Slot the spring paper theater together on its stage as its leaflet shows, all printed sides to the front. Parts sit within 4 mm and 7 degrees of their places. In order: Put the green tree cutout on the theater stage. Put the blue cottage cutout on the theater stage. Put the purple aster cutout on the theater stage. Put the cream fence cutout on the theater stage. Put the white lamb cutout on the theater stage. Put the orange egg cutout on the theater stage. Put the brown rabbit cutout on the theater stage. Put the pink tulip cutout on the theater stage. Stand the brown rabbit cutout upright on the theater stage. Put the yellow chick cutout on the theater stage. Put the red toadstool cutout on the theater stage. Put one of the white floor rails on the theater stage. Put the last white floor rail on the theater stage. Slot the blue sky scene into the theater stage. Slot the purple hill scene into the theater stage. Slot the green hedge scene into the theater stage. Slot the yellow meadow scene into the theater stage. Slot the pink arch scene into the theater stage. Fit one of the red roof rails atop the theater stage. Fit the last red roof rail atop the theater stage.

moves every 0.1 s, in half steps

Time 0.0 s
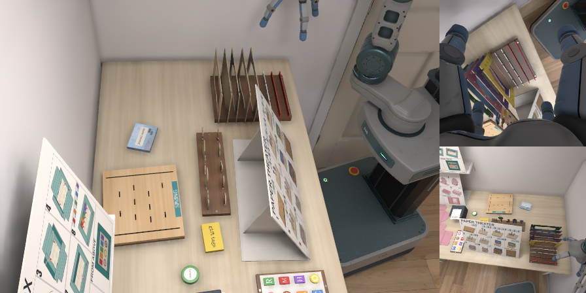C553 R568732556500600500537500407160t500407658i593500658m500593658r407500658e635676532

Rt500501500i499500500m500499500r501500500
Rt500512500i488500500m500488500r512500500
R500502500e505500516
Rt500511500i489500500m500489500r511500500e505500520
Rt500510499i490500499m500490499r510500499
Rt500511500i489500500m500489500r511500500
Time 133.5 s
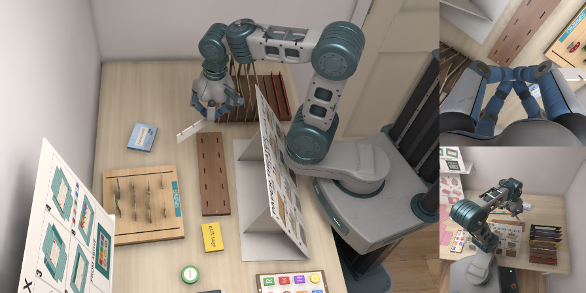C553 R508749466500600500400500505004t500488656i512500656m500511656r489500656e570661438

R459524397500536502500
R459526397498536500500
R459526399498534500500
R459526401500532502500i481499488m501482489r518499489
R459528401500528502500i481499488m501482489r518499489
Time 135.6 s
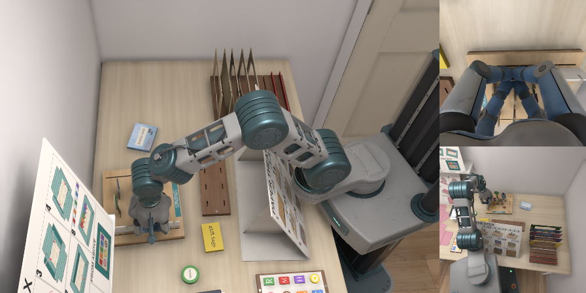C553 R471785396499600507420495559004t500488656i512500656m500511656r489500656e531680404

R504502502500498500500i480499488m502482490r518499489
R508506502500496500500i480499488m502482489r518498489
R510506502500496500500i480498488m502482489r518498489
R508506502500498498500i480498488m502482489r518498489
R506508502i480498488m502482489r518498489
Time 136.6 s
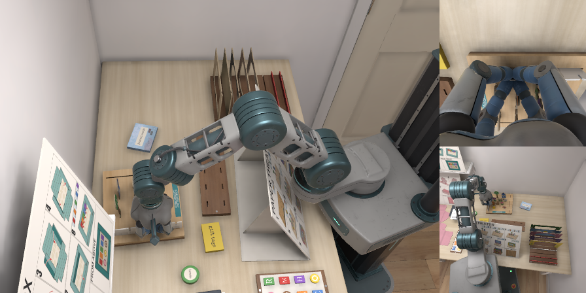C553 R473788396500600507418496557004t500488656i512500656m500511656r489500656e530681404

R492502500t501511494i480498487m502482489r518498488
R494504500t501511494i480498487m502482489r518498489
R496506498500500502500t501511494i480498487m502482489r518498489
R498506498t501511494i480498487m502482489r518498489
R500506500500500504500t501511494i480498487m502482489r518498489
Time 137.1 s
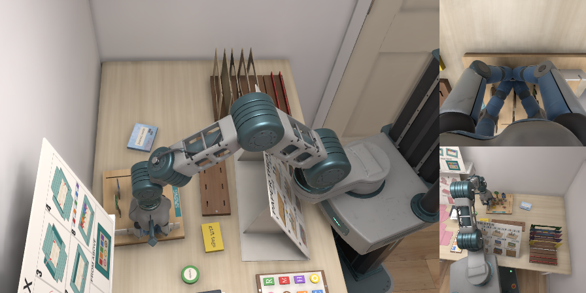C553 R471789396499600507418496557004t500488656i512500656m500511656r489500656e529682404

R502506500t501511494i480498488m502482489r518498489
R502506500t501511494i480498488m503482489r518498489
R502508500500500502500t501511494i480498487m503482489r518498489
R502508500t501511494i480498487m503482489r518498489
Rt501511494i480498487m503482489r518498489
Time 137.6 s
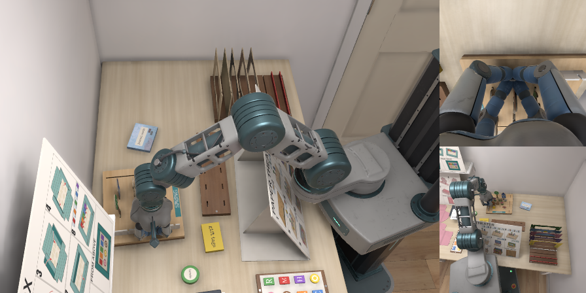C553 R472790396497600507418494557004t500488656i512500656m500511656r489500656e530681404

Rt501511494i480498487m503482489r518498489
Rt501511494i480498487m503482489r518498489
Rt501511494i480498487m503482489r518498489
Rt500506497i489499494m502490495r510499495
R500500502t500501500i499500500m500499500r501500500
R500498502t500498500i502500500m500502500r498500500
Rt500496500i504500500m500504500r496500500
R502500500
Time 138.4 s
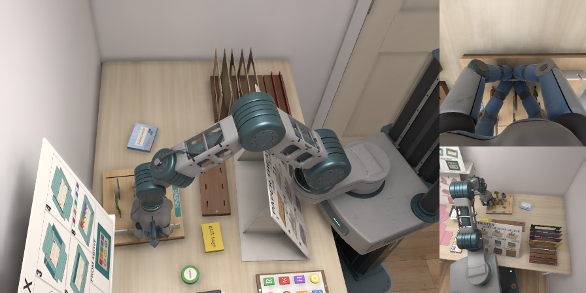C553 R472790396497600507418494557010t500485656i515500656m500514656r486500656e530681404

hold
Rt500499500
Rt500498500i502500500m500503500r497500500
Rt500497501i503500501m500504501r496500501
R500492500i503500501
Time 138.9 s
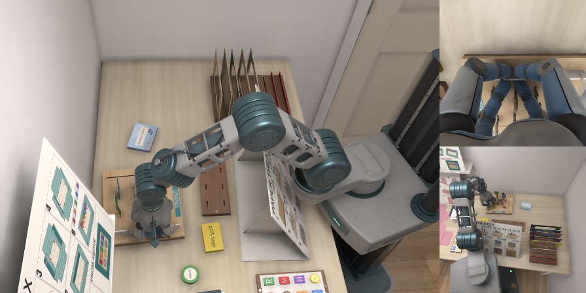C553 R472790396497600507418494557017t500482656i518500657m500518657r482500657e530681404

R500474500t500498501m500503501
R500454504i502500501r498500501
R504434510
R511422524498498498500
R521418543494498496500
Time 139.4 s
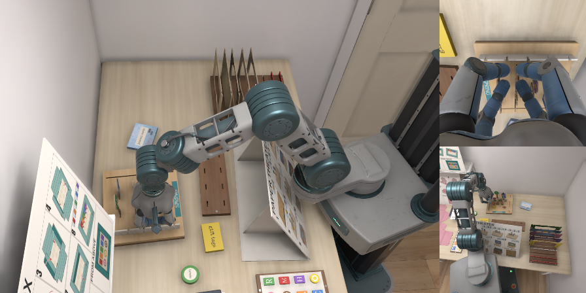C553 R473774399497600505418495557021t500480657i520500658m500520657r480500658e536675407

R528426565494492496500
R534438583494484496500
R538452589494474494500
R541464593496468494500
R541472595498464496500
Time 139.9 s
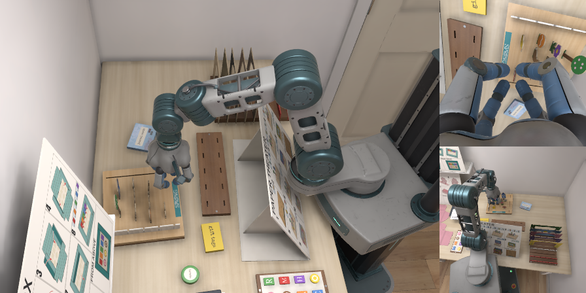C553 R483761421499600500408499539021t500480657i520500658m500520657r480500658e548666421

R539478591500462498500
R536482587500462500500
R536486585500464498500
R536488587500464498500
R536490587502462498500
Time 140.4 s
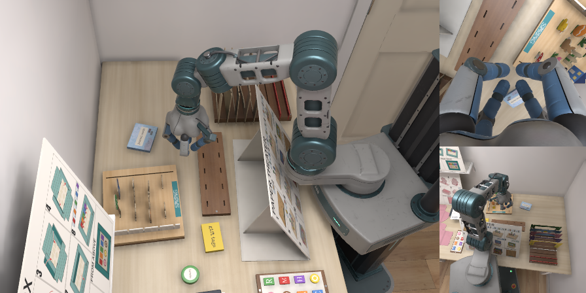C553 R493756445500600500400500505021t500480657i520500658m500520657r480500658e558663432

R538492587502462500500
R538492587500464500500
R541492589500464498500
R543492591502462498500
R545492593502462500500
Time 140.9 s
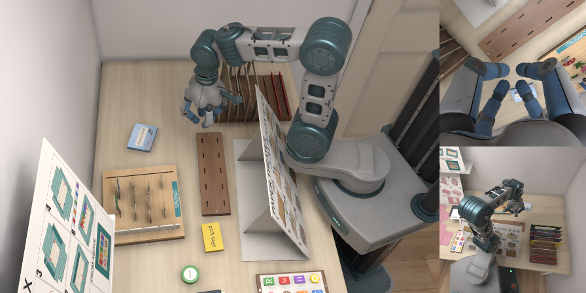C553 R504754468500600500405500470021t500480657i520500658m500520657r480500658e565661442

R547490595500464500500
R551492595500464498500
R555492593500464500500
R561490590502466500500
R564490588502468500500
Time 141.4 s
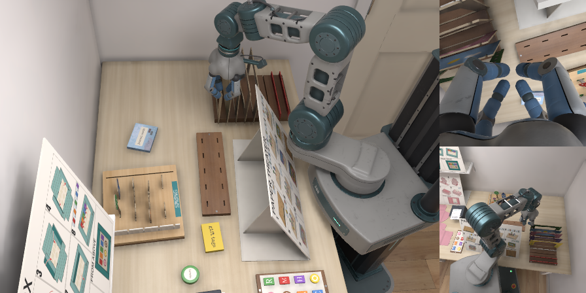C553 R519752493499600500419499441021t500480657i520500658m500520657r480500658e572661452

R568490584502470500500
R576490578500474502500
R584492570500478504500
R590494564500480510500
R590498558500484516500
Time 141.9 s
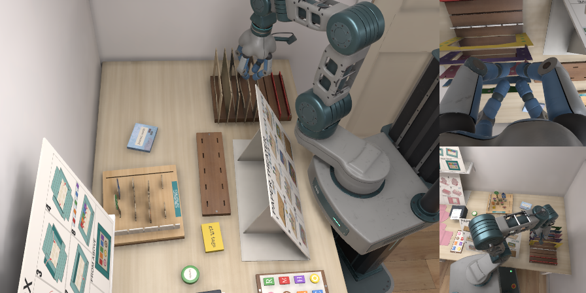C553 R540750513494600499434495425021t500480657i520500658m500520657r480500658e583661458

R583506550499490520500
R567520542499494520500
R545534537499498520500
R523552529499500520500
R507572522498500516500
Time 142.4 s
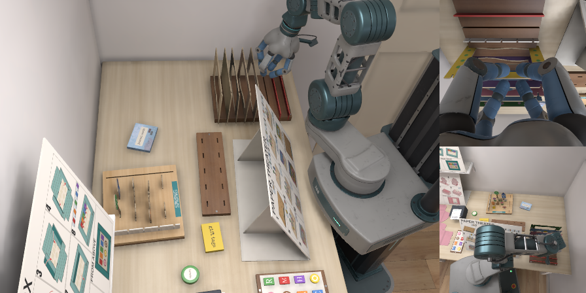C553 R553759522475597497439482422021t500480657i520500658m500520657r480500658e591661465

R496580514498500510500
R492576508
R494564502
R496546500
R500530500
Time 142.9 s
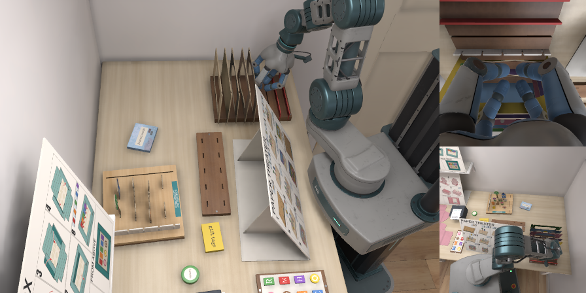C553 R552776524473596496440480423021t500480657i520500658m500520657r480500658e588662479

R500514500502500500500
hold
hold
hold
hold
R498520498
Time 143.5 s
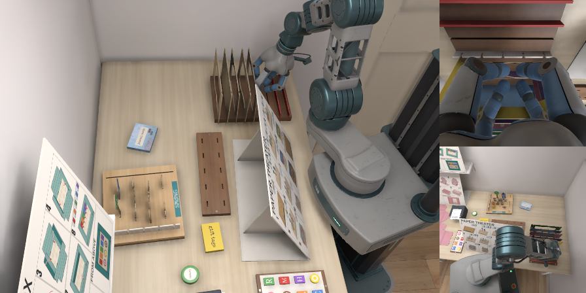C553 R552777524472596497440480423021t500480657i520500658m500520657r480500658e588662480

R498542498
R498554498m500501500r499500499
R496552498
R496544498
R496536498t500504501i495500500m500496501r504500501
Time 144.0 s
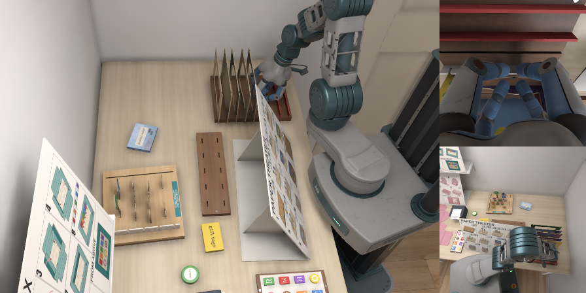C553 R551789524472596497440480422021t500480657i520500658m500520657r479500657e585665491

R500522500r503500501
R502510500t500505500i494500500m500495500r504500501
Rt500503500i494500500m500494500r505500500
Rt500499500i495500500m500494500r506500500
Rt500499500i500500499m500499500r506500500
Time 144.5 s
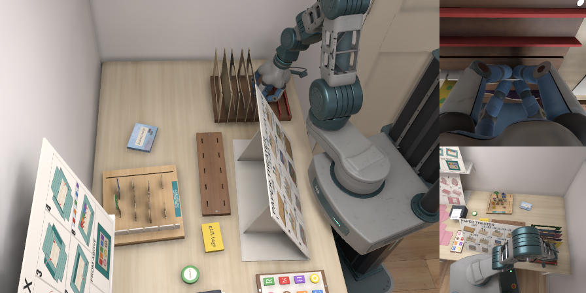C553 R552791524473596497440481422011t500485658i513500658m500514659r485500658e584666493

Rt500502499i498500499m500497498r502500499
Rt500508496i489500494m500489493r510500494
Rt500513494i481500490m500480489r517500489
Rt500515492i476500486m500476486r522500486
R498486500t500513493m500478487
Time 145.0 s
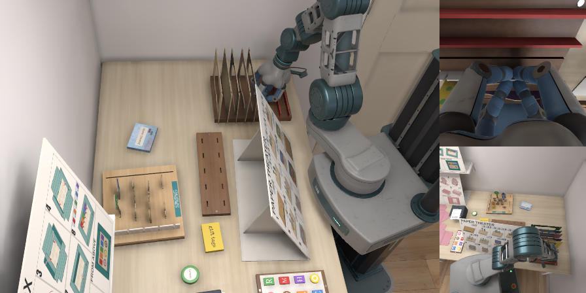C553 R552791524473596497440481423005t500488656i512500657m500512657r488500657e584666493

R498468500
R504444498500500500500
R510426496500500498500
R518410493500500490500
R520400489501498482500
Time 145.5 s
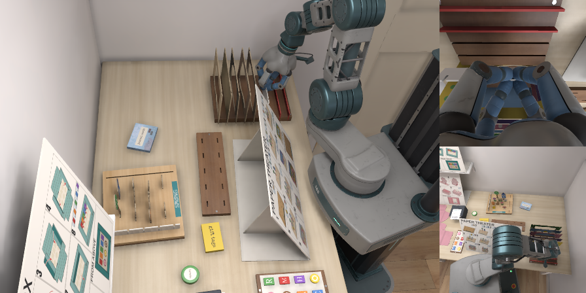C553 R555773523477597498439484422004t500488656i512500657m500511657r488500656e588662478

R505400482503492474500
R489408476503486472500
R467422473503478474500r519500488
R451434469503472478500
R443450466502466486500
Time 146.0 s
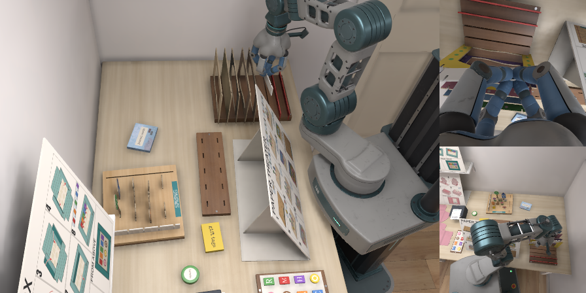C553 R548752516498600501452500412004t500488656i512500657m500511657r488500656e588661461

R439464464500462494500
R439480464500460498500
R439490464500462498500i477501485
R439498462498462500500
R441504460498462500500
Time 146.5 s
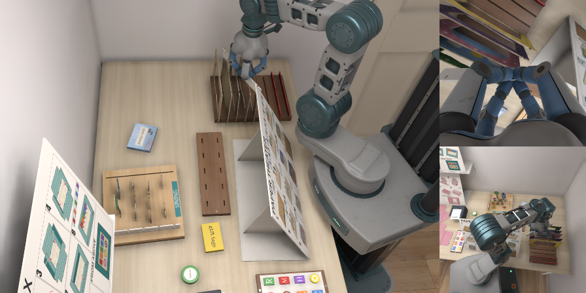C553 R532748507500600500486500401004t500488656i511500657m500511657r488500656e583661460

R443508460500462500500
R443510458500462502500
R443514456500462502500i477501485r518501489
R443516456500462500500
R441518452500462500500
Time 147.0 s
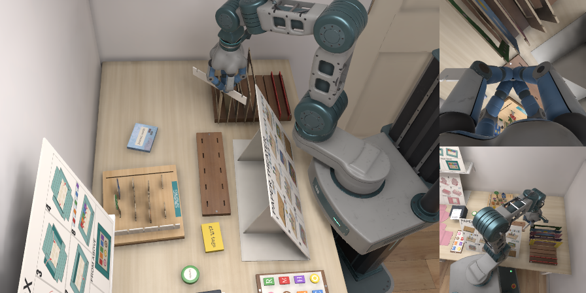C553 R517752495501600500521500402004t500488656i511500657m500511657r488500656e575661460

R441518450500462502500
R440520446500462502500
R438522444500462502500
R436524440500462500500
R434526438500462500500
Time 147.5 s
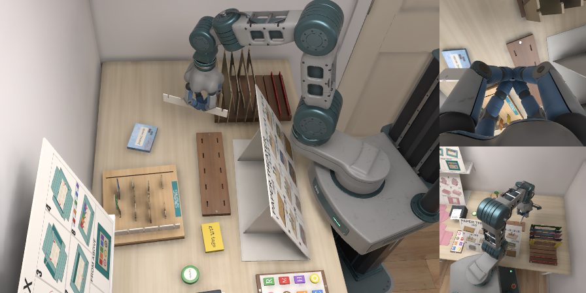C553 R500758480501600500554500416004t500488656i511500657m500511657r488500656e564663459

R432528434500464502500i476501484r518501489
R428532430498464502500i476501484r518501489
R428536426498466500500i476501485r518501490
R428540426498470500500i477501485r518501490
R428542428496476502500i477501485r518501490
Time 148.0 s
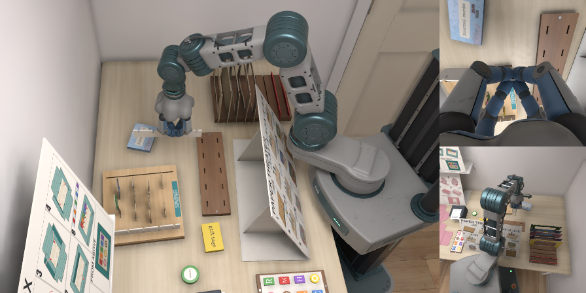C553 R481767461501600499577498436004t500488656i511500657m500511657r488500657e546668454

R428544430492482502500i477501484r518501489
R432546432492490500500i476501484r518501489
R438546438492498500500i476501484r518501489
R451544449494500500500i476501485r518502490
R463540463i476502485r518502490
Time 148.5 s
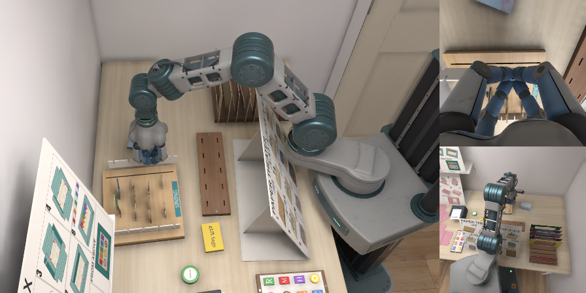C553 R465779445503600493581494442004t500488656i511500657m500511657r488500657e528680448

R477536479496502502500i476502485m499480488r518502490
R490528492i476502484r518502489
R498514500i476502484r517502489
R500504500i476502484r517502489
Ri476502484m499479488r517502490
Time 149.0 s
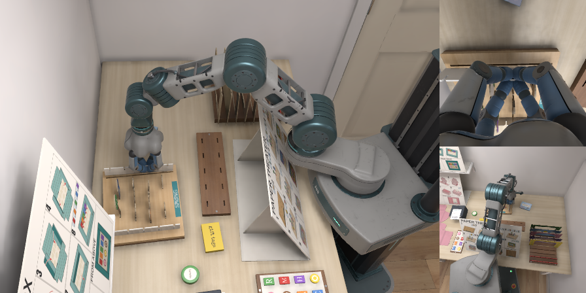C553 R463784443502600492581494441004t500488656i511500657m500511657r488500656e524683447

Ri476502484r517502490
Ri476502484m499480488r517502490
R502502502502498496500i476502484m499480488r517502490
R504506504502496494500i476502484m499480488r517502491
R504508502502496494500i476502484m499480488r517502491
R506508502i476502483m499480487r517502490
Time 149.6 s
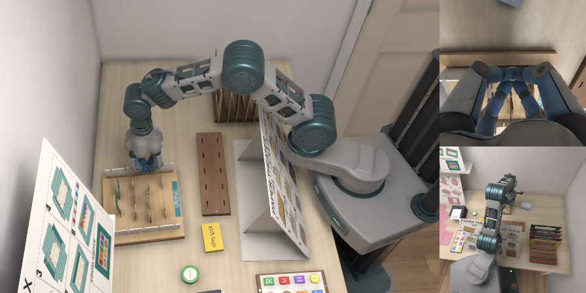C553 R464785443505600493582492443004t500488656i511500657m500511657r488500657e523685447

R504508500500500498500i476502484m499480488r517502490
R502508500500500498500i476502484m499480488r517502490
R496506500i476502484m499480488r517502490
R494502498i476502483m499480488r517502490
R494502496i475502483m499480488r517502490
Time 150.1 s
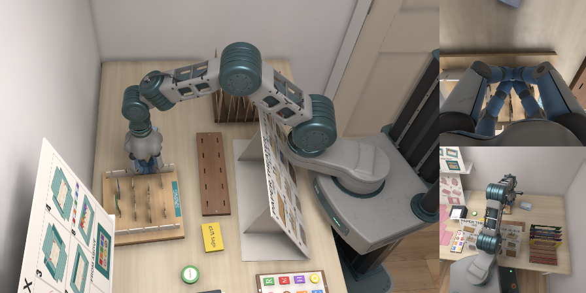C553 R464787443507600493582491443004t500488656i511500657m500511657r488500657e522686447

R494504496i475502483m499480488r517502490
R492504498500500502500i475502483m499480488r517502490
R494504500i475502483m499480488r517502490
R496504500i475502483m499480488r517502490
R496506500498500502500i475502483m499480488r517502490
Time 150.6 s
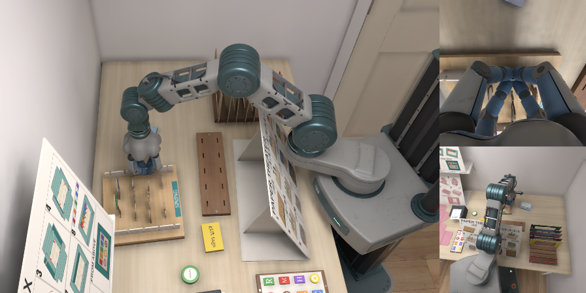C553 R463788443506600493582491443004t500488656i511500657m500511657r488500657e521687446

R498508500498500504500i475502483m499480488r516503490
R500508502500500504500i475502483m499480488r516503490
R500508500i475502483m499480488r516503491
R500508500500500502500i475502483m499480488r516503491
Ri475502483m499480488r516503491
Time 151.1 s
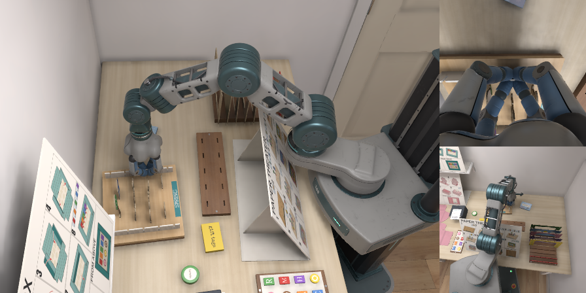C553 R463790443504600493582493443004t500489656i511500657m500511657r488500656e522687447

Ri475503483m499480488r516503491
Ri475503483m499480488r516503491
Ri475503483m499480488r516503491
Rt500509495i481502487m499485491r512502493
R500500498t500503498i493501496m500495497r504501498
R500498498t500499500i501500500m500501500r499500500
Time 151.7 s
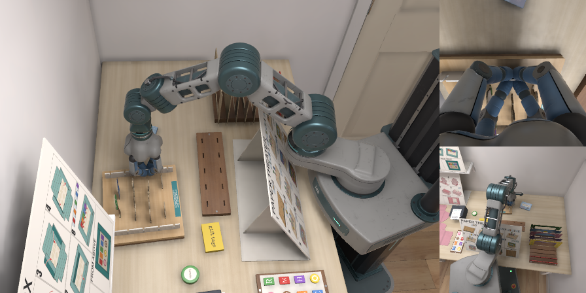C553 R463790443503600492582493443005t500488656i512500657m500512657r488500657e522687447

R500498500t500497500i503500500m500503500r497500500
Rt500496500i504500500m500504500r496500500
hold
hold
Ri502500500m500502500
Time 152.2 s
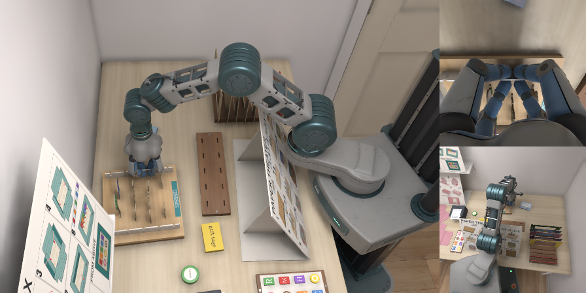C553 R463790443504600493582493443014t500484656i516500657m500516657r484500657e522687447

Rt500499501i502500500m500502500r498500500
R500496500t500497501i504500500m500504500r497500500
R500480500t500497501
R502464502t500497501r497500501
R512460516502500500500
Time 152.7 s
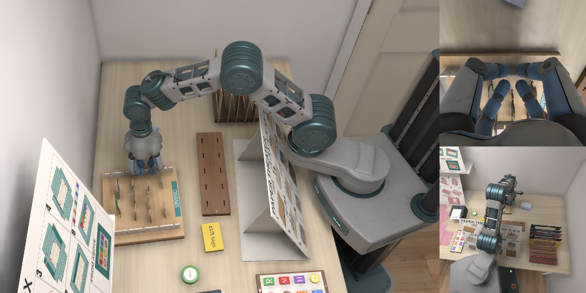C553 R463787443503600493582493443020t500481657i520500657m500520657r481500657e523685447

R525462533506504502500
R539464553508514504500
R546464565510524504500
R546466567508532502500
R542472561506536500500
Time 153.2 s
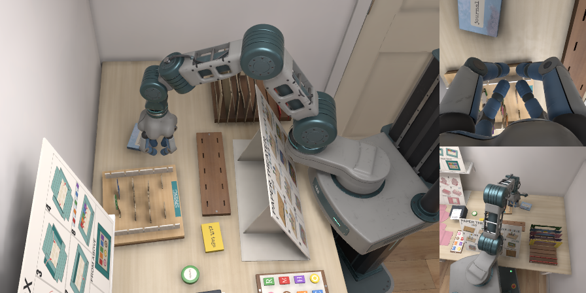C553 R472776457500600499572499431022t500480658i520500657m500520657r480500658e535675451

R540474557502538500500
R538476555500540498500
R536478553500540498500
R533478549500538498500
R535478549500538500500
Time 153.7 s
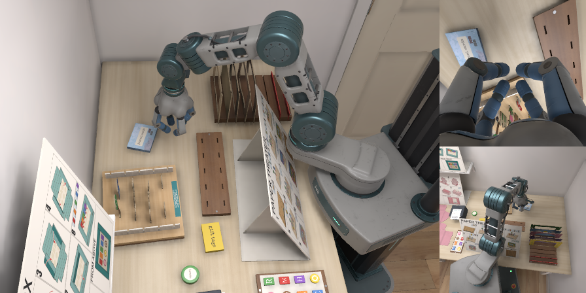C553 R482770471500600500543500410022t500480658i520500657m500520657r480500658e544670456

R535478549500538500500
R535480549500538498500
R533480549500538498500
R533480549500538500500
R533480549500538500500
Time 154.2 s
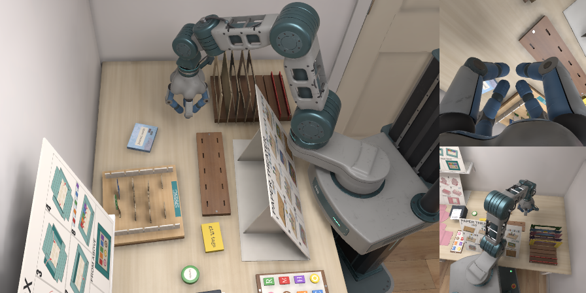C553 R491765483500600500512500401022t500480658i520500657m500520657r480500658e552666461

R533480549500538498500
R533480551500538498500
R535478551500538500500
R537478551502538500500
R537478553500538498500
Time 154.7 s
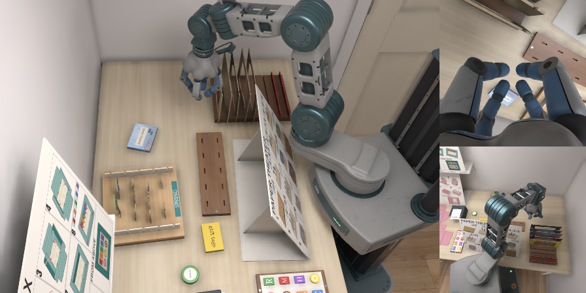C553 R500759496499600500477500403022t500480658i520500657m500520657r480500658e558665464

R538476555500538498500
R542476563500538500500
R544474565500538502500
R548472569500534502500
R550474571500526504500
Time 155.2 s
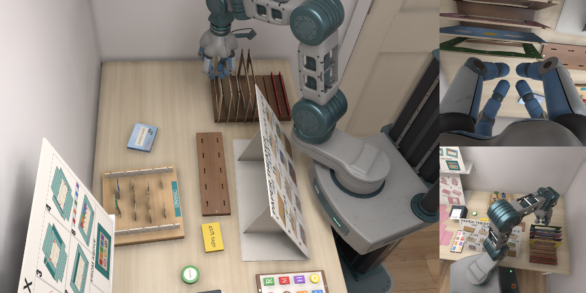C553 R512752514499600500442499418022t500480658i520500657m500520657r480500658e564664469

R546478565500514506500
R537484553498506506500
R525500533
R513514518
R504514508
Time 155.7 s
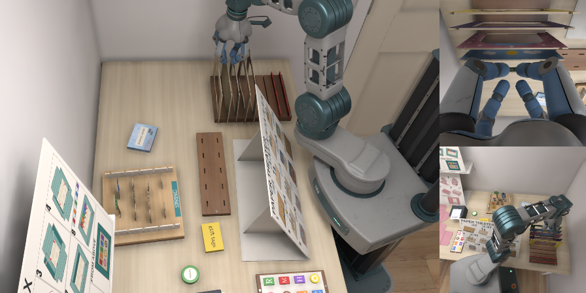C553 R521750526495600499437496423022t500480658i520500657m500520657r480500658e569664474

hold
hold
hold
R500520498
R502540500502498502500
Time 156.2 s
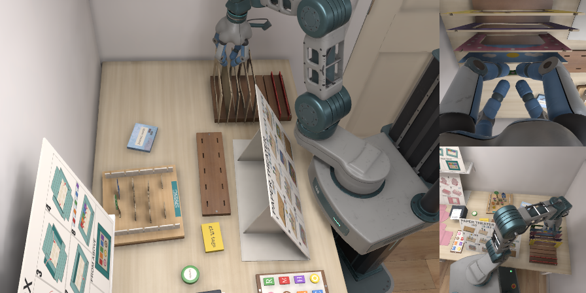C553 R521754526495600499437496423022t500480658i520500657m500520657r480500658e569664475

R502550500
R504548500500500500500
R502542500
R500536500t500505500i496500501m500496501r505500500
R500524500
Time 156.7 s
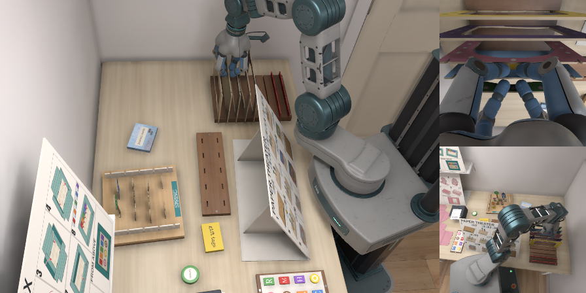C553 R521765526495600499437496422018t500482658i519500657m500519658r481500658e566666478

R500512500t500506500i496500500m500495500r505500500
R500504500t500506500i494500500m500494500r506500500
Rt500506500i494500500m500494500r505500500
Rt500502500m500494500r506500500
Rt500502499i499500499m500498499r502500499
Rt500509495i488500494m500487493r513500493
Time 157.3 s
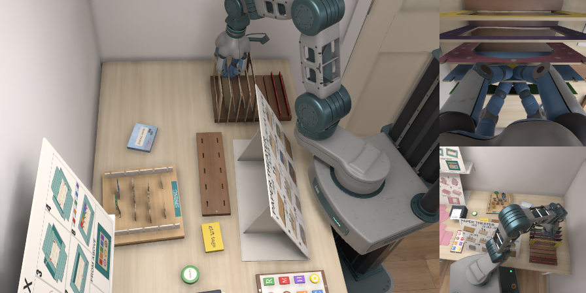C553 R521766527495600500437496422008t500487659i513500658m500514659r486500659e566666479

Rt500517490i478500486m500477485r523500485
R500498500t500522487i471500480m500470479r530500479
R500484500t500520487
R500466498m500472481r528500481
R502444494t500519488i474500482
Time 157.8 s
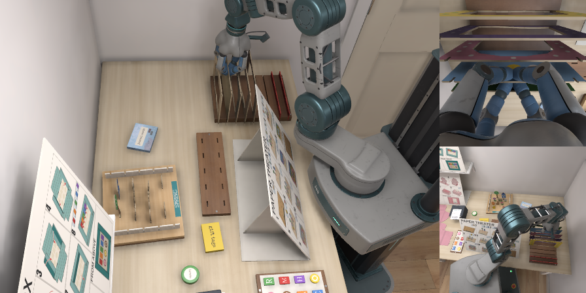C553 R521764527495600500437496422003t500489657i511500657m500511657r489500657e567665477

R504424486
R503408472500500498500
R501402456500500496500
R494404442500500492500
R488410432500500492500
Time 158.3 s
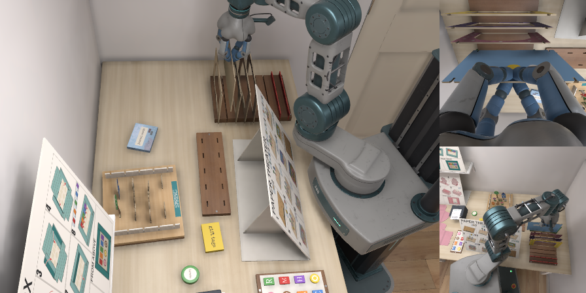C553 R522742519496600500437498422003t500489657i511500657m500511657r489500657e573662466

R476420423500498494500
R464432417
R450450413498496498500
R438466412498496498500
R430480412
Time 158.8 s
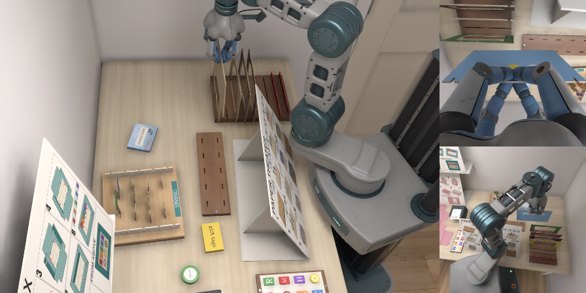C553 R511723496500600500439500421003t500489657i511500657m500511657r489500657e571661455

R424490412500498500500
R422498416500496500500
R420502418
R420504418500496502500
R420504416
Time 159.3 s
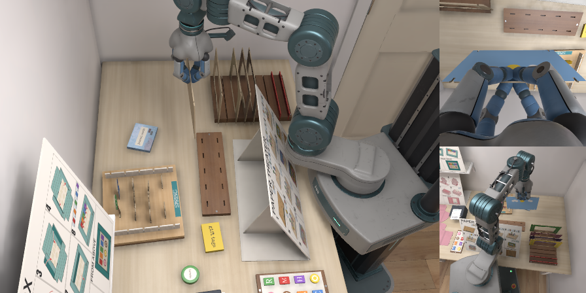C553 R490722473500600500441500419003t500489657i511500657m500511657r489500657e558663449

R424506416500498506500
R424510416500498508500
R426512416500496510500
R426514416500496512500
R426518416500498512500
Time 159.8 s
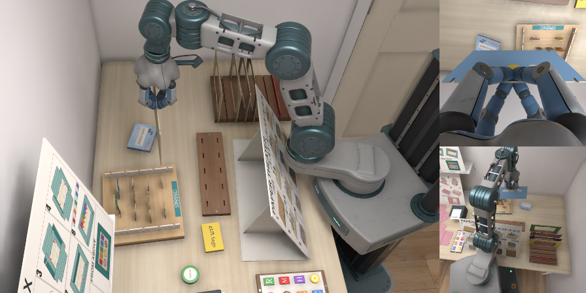C553 R472725453495600501443498418003t500489657i511500657m500511657r489500657e545667442

R426520418500498510500
R424524418498498508500
R426526418498498506500
R432534420498498506500
R440546422
